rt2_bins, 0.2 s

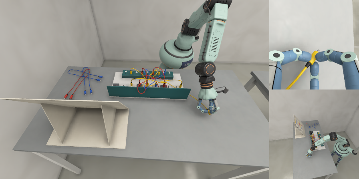R 528 -372 50, 59 -11 -80, 25 -92 30, 11, tips 0 -15 132, 10 6 135, -12 8 132. Base. Camera 644 -931 688, -58 34 -74, 52 85 -2

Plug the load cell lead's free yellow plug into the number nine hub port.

0 128 128 128 128 128 128 255 128 128 128 128 128 128 128 128 128 128 128 128
